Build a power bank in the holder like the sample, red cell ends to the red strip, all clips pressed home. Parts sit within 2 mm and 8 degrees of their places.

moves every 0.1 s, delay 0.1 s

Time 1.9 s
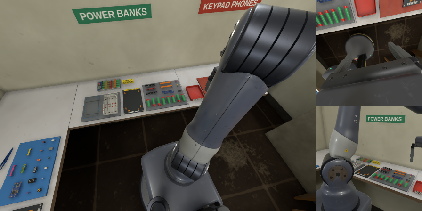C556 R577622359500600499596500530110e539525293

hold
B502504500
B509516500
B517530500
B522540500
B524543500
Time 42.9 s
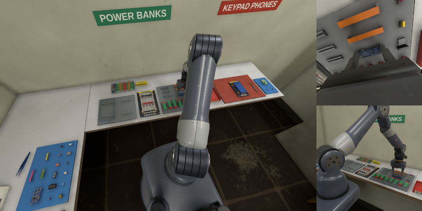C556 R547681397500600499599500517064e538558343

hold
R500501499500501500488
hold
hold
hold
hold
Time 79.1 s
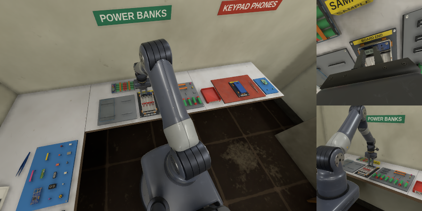C556 R474679397500600499598500519025e498561340

hold
R501501499
R501504499
R501506499
R501510499
R501512499
R501513499
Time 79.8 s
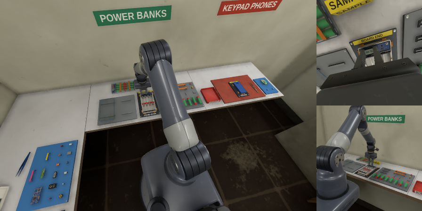C556 R474680397500600499598500519025e497562341

R501513499
hold
R501509499
R501506499
R501502499
R501499499
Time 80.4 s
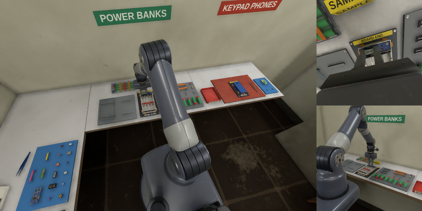C556 R474680397501600499598499519025e497562341

R501498499
hold
hold
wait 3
R501498500
hold
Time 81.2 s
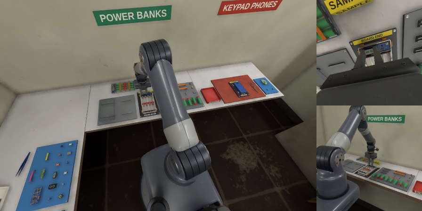C556 R474679396500600499598500519025e498562340

hold
hold
R501499499
R501498499
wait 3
R501500499
R501501499
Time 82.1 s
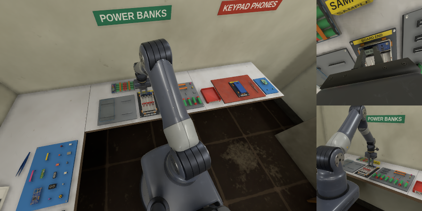C556 R474679396500600499598500519025e498561340

R501502499
R501502499
hold
R501500499500500500490
hold
hold
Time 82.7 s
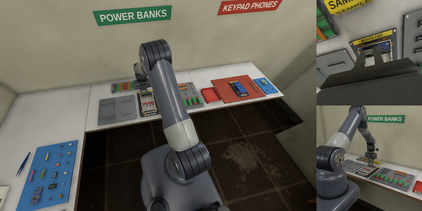C556 R474680396501600499598500519025e497562340

hold
hold
R501500499500500500510
R501500499500500500506
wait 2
R501497500
R501493500
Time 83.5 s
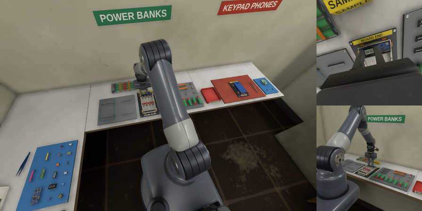C556 R474680396501600499598499519031e497561340

R503488500500499500500
R509483500500496500500
R520484503500491501488
R535490506500484500500
R548497508500478500500
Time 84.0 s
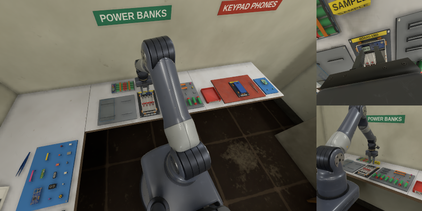C556 R481673398500600499596500529026e503557339

R554499509500474500500
R559500510500472500500
R559500510501471500500
R559499510501471500500
R559499510500472500500
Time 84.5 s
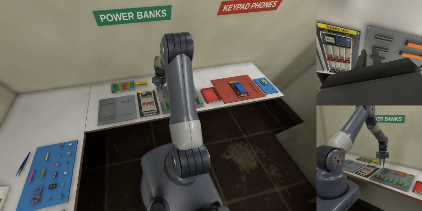C556 R511673403500600499570500572019e520556342

R560499510500471499500
R560500509500471499500
R558500509500472500500
R558499510501472500500
R556500509501472500500
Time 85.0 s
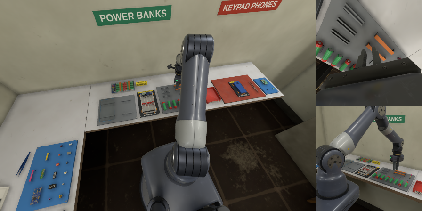C556 R543673408500600499523501597019e537560344

R553500509500474499500
R545503507500478499500
R532505505501484500500
R518506502500491500500
R508504501500496499500
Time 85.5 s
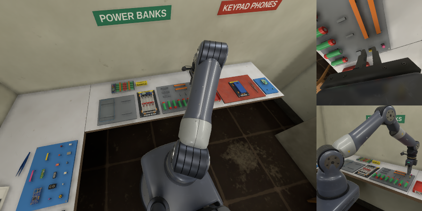C556 R567675412500600499483501599019e548567346

R502502500
hold
hold
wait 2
R499499499
hold
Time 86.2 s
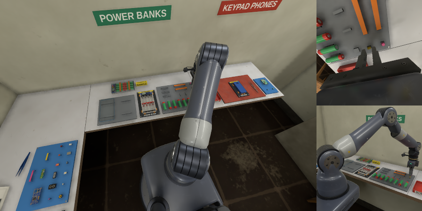C556 R568676412501600499481501598019e548567347

R499499499
hold
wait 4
R500502499
R500505499500499500500
R500507500
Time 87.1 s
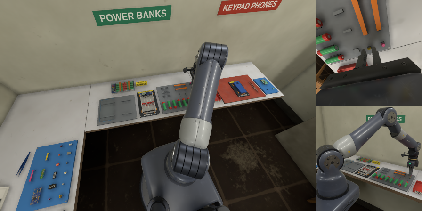C556 R568677412501600499481501598019e548568347

R500507500
R500507499
R500505499
R500503499
hold
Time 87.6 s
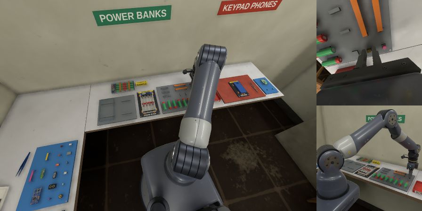C556 R568681412501600499481501598019e548570348

hold
R500499499501500500481
hold
hold
hold
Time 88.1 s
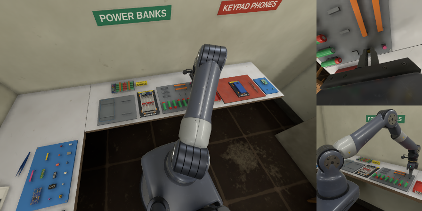C556 R568681412501600500481500598010e548570348

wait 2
R499495499
R498491499
R494486498
R486484496
R471488494
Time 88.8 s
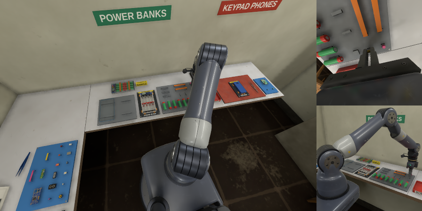C556 R566676412501600500481500598010e546566346

R456495492
R444499490
R437499489
R437499488
R436499488
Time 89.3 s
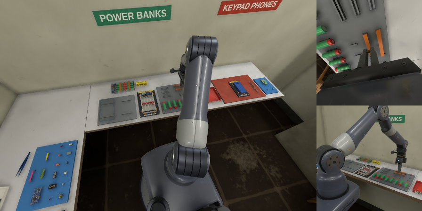C556 R538674408501600500481500598010e530558344

R438499488
R437499488
R436499488
R437499489499501501500
R439500489
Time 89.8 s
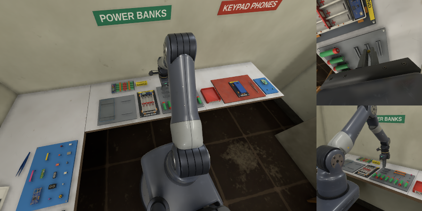C556 R503674402501600500481500598010e512557341

R445501489
R459503492
R473505495
R487505497
R496502499
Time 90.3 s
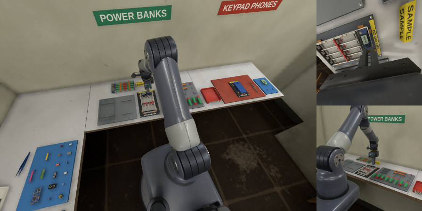C556 R481676398501600499481501598010e501559340

R500500500
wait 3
R501499499
hold
R502499499
hold
hold
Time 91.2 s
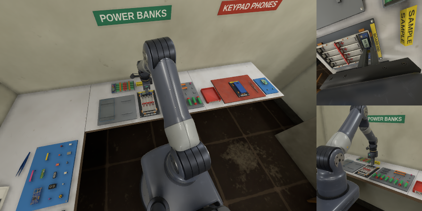C556 R480677398501600499481501598010e501560340

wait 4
R501501499
R501503499
R501504499
R501503499
R500502499
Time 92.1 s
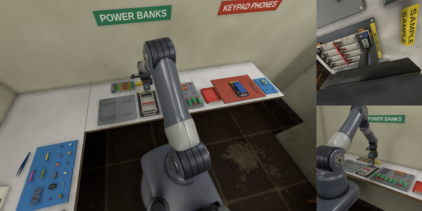C556 R480678398501600499481501598010e501561341

R500502499
R501501500
hold
hold
R500499499
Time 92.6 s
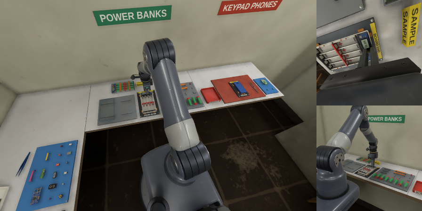C556 R480679398501600499481501598010e501561341

hold
R500500498
R501500498
R502500499
hold
R500501500
hold
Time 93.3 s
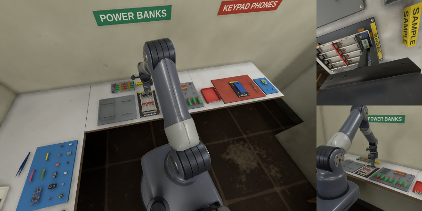C556 R480680398501600499481501598010e500561341

hold
hold
R501500499500500500510
R501500499500500500506
hold
hold
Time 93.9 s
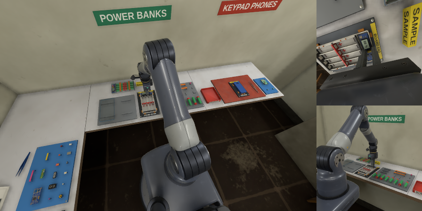C556 R480680398501600499481501598016e500561341

R500497500
R501492500
R504487500
R510483501
R522485506501500500503
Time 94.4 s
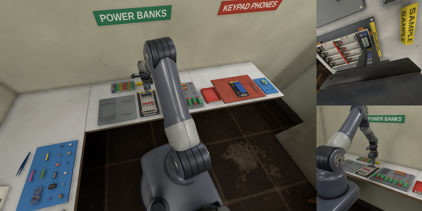C556 R482675398501600499481501598016e502559340

R537491511
R550496514
R557499517
R561499518
R563500518
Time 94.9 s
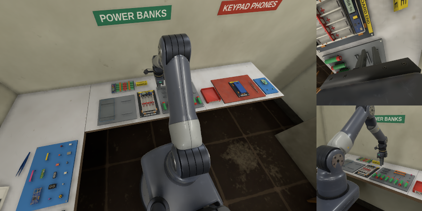C556 R509673406501600500481500598019e517558343

R563499518
R563500518
R561499518
R562500518
R562500518
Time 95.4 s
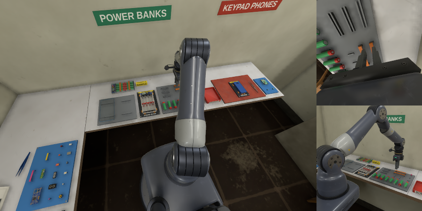C556 R543673417500600500481501598019e535565348

R557500516
R548502514
R534505510
R520506505
R508504502
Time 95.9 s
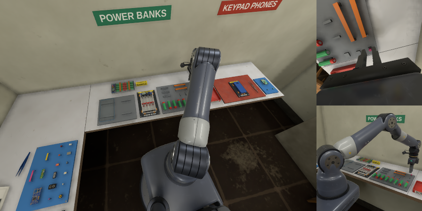C556 R565675423500600499481501598019e546575351

R502502500
hold
hold
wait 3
R499499499
hold
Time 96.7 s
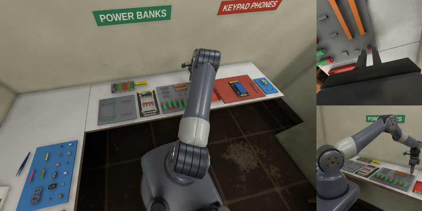C556 R566676423501600500482500598019e547576351

R499499499
hold
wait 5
R500501500
R500504500
R500507499
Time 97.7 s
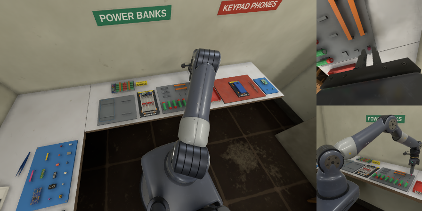C556 R565677423501600500482500598019e547577352

R500508499
R500507499
R500505499
R500503499
hold
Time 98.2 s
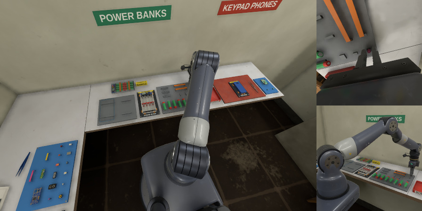C556 R565681423501600500482500598019e547579353

hold
R500499499500500500481
hold
hold
hold
hold
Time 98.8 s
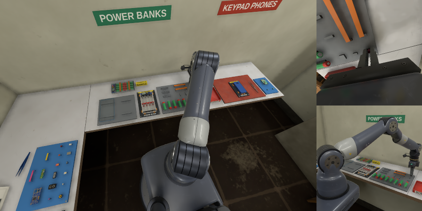C556 R565681423501600500482501598009e547579353

hold
R500495499
R499490498
R494486497
R486484495
R473488491
R459495487
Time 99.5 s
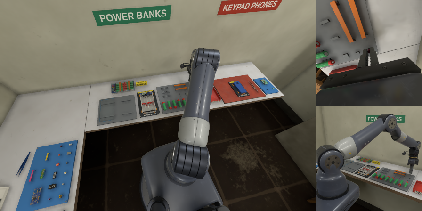C556 R561675422501600500482500598009e543572350

R448498483
R442499482
R441499481
R441499481
R441499481
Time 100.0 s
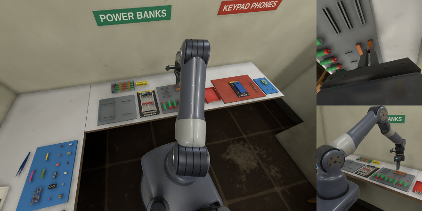C556 R532675413501600500481500598009e527562346

R440499481
R440499481
R440499481
R444499482
R449500484
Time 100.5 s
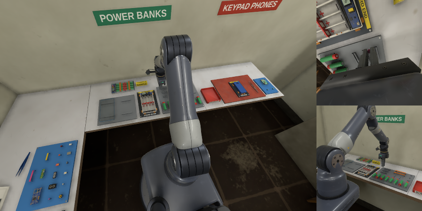C556 R502674405501600500481500598009e513559343

R462503487
R476506491
R488505495
R496503498
hold
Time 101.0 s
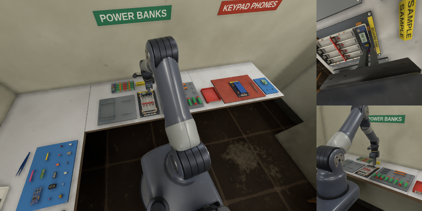C556 R483677399501600500481500598009e502560341

hold
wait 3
R502499500
hold
hold
hold
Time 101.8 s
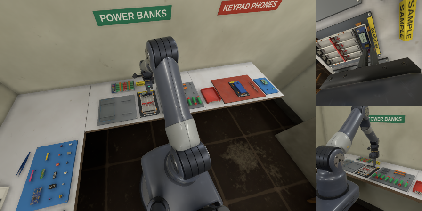C556 R483677399501600500481500598009e503560341

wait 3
R501501499
R501503498
R501505498
R500505499
R500503500
hold
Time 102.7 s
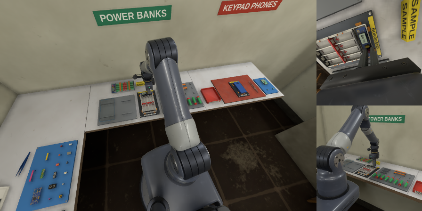C556 R483679399501600500481500598009e502561342

R501500499
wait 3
R501501499
R501504499
R501507499
R501510499
R501512499
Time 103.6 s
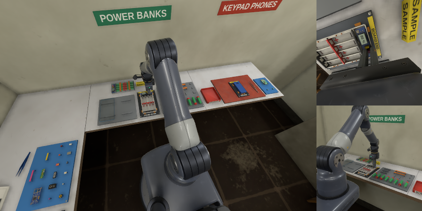C556 R483680400501600500481500598009e502562342

R501513499
R501514499
R501513499
R501510499
R501507499
R501503499
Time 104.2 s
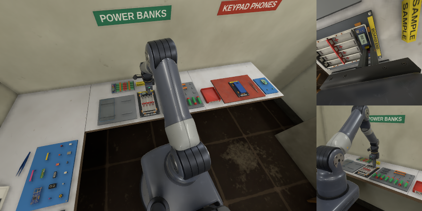C556 R483680400501600500481500598009e502561342

R501500499
hold
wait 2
R501500499500500500510
R501500499500500500506
hold
